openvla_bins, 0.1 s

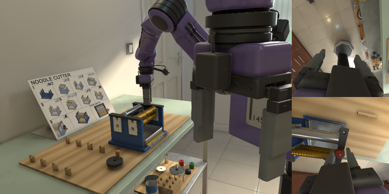R 8 17 1081, 4 97 25, 17 -26 95, 38. L 104 59 294, 4 96 26, -46 -21 86, 94. Base. Camera 456, -4 -96 -26

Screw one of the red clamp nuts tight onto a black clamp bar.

128 128 128 126 87 117 103 128 128 128 128 128 128 255 128 128 128
